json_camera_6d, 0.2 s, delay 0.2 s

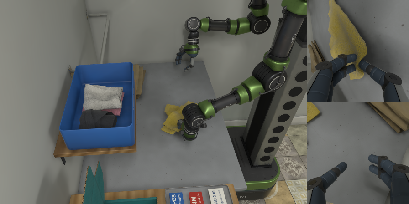R 165 -208 1481, -36 67 65, -57 -71 42, 43, tips 0 -31 146, 12 29 147, -12 30 147. L 139 132 1266, -16 4 99, 19 98 -1, 2, tips 0 9 143, 12 -10 145, -12 -10 145. Base. Camera 1001, -3 -73 -68
{"right": {"position": [0.165, -0.208, 1.481], "rotation": [-0.740, 0.218, -0.637, -0.569, -0.707, 0.419], "gripper": 0.043, "thumb": [0.000, -0.031, 0.146], "index": [0.012, 0.029, 0.147], "middle": [-0.012, 0.030, 0.147]}, "left": {"position": [0.139, 0.132, 1.266], "rotation": [0.968, -0.188, 0.164, 0.192, 0.981, -0.007], "gripper": 0.002, "thumb": [0.000, 0.009, 0.143], "index": [0.012, -0.010, 0.145], "middle": [-0.012, -0.010, 0.145]}, "base": [0.000, 0.000, 0.000]}

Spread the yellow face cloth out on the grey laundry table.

{"right": {"position": [0.176, -0.212, 1.488], "rotation": [-0.603, 0.319, -0.731, -0.678, -0.688, 0.258], "gripper": 0.043, "thumb": [0.000, -0.031, 0.146], "index": [0.012, 0.030, 0.147], "middle": [-0.012, 0.030, 0.147]}, "left": {"position": [0.139, 0.132, 1.265], "rotation": [0.968, -0.188, 0.164, 0.192, 0.981, -0.007], "gripper": 0.013, "thumb": [0.000, 0.017, 0.145], "index": [0.012, -0.016, 0.147], "middle": [-0.012, -0.015, 0.146]}, "base": [0.000, 0.000, 0.000]}
